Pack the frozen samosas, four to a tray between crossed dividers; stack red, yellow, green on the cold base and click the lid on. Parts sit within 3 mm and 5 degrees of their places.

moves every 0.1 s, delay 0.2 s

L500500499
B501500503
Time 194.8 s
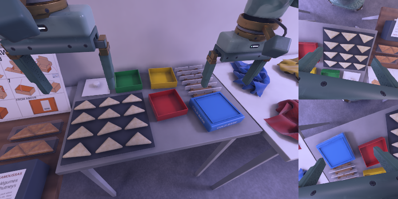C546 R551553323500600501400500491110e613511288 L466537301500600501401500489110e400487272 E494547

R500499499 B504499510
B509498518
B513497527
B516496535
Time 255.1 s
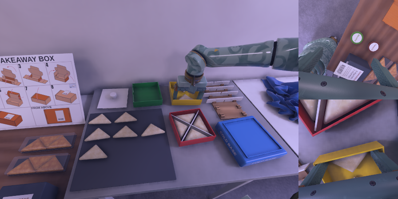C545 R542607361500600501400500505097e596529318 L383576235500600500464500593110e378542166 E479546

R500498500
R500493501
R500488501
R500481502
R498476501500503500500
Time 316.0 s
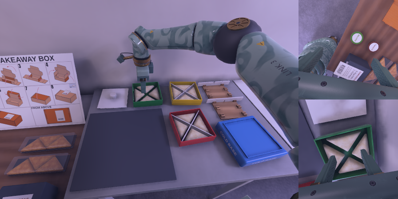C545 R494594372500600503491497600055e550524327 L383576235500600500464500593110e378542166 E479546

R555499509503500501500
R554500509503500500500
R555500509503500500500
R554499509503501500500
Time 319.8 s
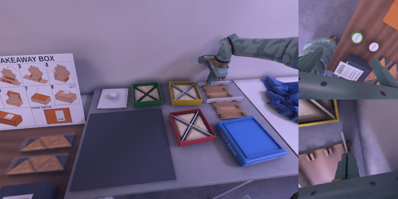C545 R577604392498598518491481598002e599530316 L383576235500600500464500593110e378542166 E479546

R500493499
R501492498
R501492498
R501489498
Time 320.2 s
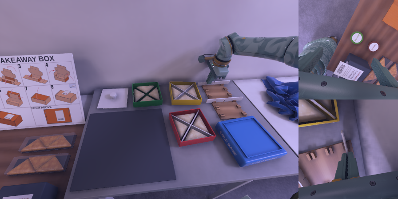C545 R577603392498598519491481598002e600529315 L383576235500600500464500593110e378542166 E479546

R500487497
R500491498
R500497499
hold
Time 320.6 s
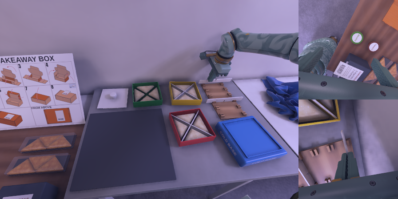C545 R577598391498598519491481598002e601527314 L383576235500600500464500593110e378542166 E479546

hold
R496491498500499500500
R489483497499497500500
R474486492498493499500
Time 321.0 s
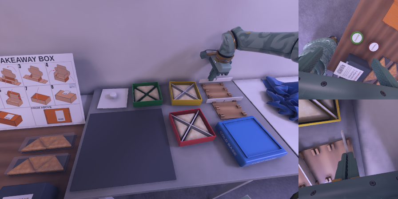C545 R577598391498598518491481598002e601527314 L383576235500600500464500593110e378542166 E479546

R458493487498489499500
R450496485497487500500
R447497484496486500500e480493511
R446499483496486499500e476493512
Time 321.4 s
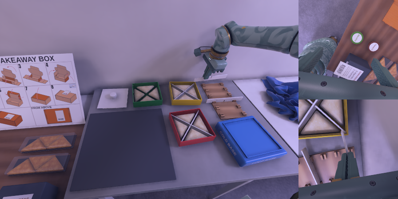C545 R566593388497599516481483597002e599524315 L383576235500600500464500593110e378542166 E479546

R446498484497486499500e474494512
R446498484497485499500e473494510
R447499483497485499500e469495511
R447498484497486499500
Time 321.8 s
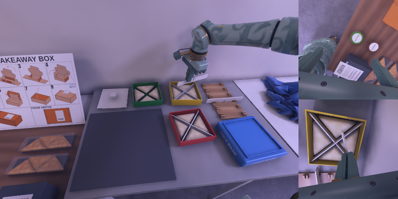C545 R542592381496599511460489591002e589521320 L383576235500600500464500593110e378542166 E479546

R447497484497486499500
R447498484497486499500
R447499484498486499500
R450501484498487498500
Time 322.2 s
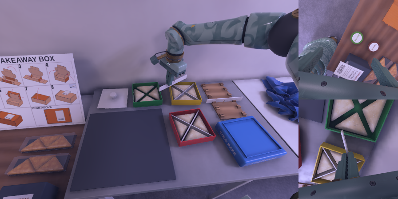C545 R519591374497600505441494580002e574520325 L383576235500600500464500593110e378542166 E479546

R454502486498488498500
R465504490499491499500
R478505493500494500500
R490503496500497500500
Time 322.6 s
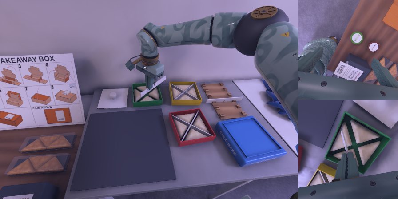C545 R497592367499600501426499567002e555520327 L383576235500600500464500593110e378542166 E479546

hold
hold
hold
hold
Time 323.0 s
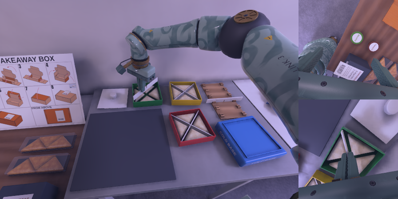C545 R491593365500600500422500563002e550522327 L383576235500600500464500593110e378542166 E479546

R501503501500499500500
R500507501
R500509500
R500510500
R501511500
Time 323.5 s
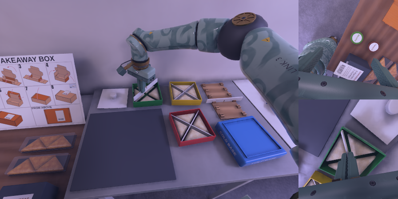C545 R490596365500600500422500562002e549523327 L383576235500600500464500593110e378542166 E479546

R501512500
R500511500
R500509499
R501505499
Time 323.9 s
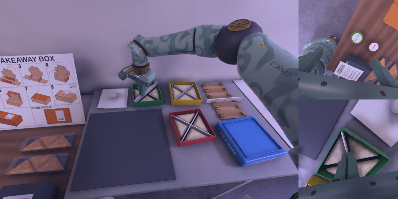C545 R491601366500600500422500562002e549526327 L383576235500600500464500593110e378542166 E479546

hold
R500500500
hold
R500500499500500500510
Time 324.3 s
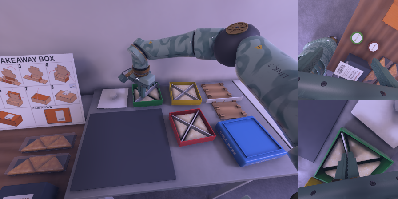C545 R491603366500600500422500562002e549527327 L383576235500600500464500593110e378542166 E479546

R501499499500500500508
R501499500
R500499500
R500498500
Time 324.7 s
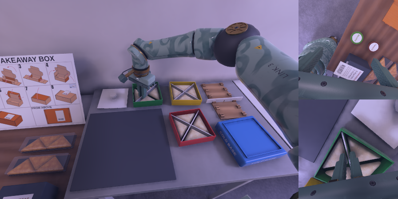C545 R491603365500600500422500562010e549527327 L383576235500600500464500593110e378542166 E479546

R500489500
R504481500500501500506
R522482498500506500500
R541487498500511500500
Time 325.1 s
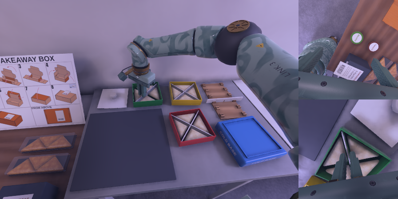C545 R491600366500600500422500562010e549526327 L383576235500600500464500593110e378542166 E479546

R552493498500513500500
R556498498499514500500
R557500497499515500500
R558500497500515500500
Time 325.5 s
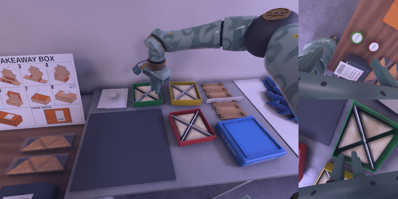C545 R509595365500600501433499574016e564521327 L383576235500600500464500593110e378542166 E479546

R558500497500515499500
R558500497499515499500
R557500498499515499500
R557500498500515500500
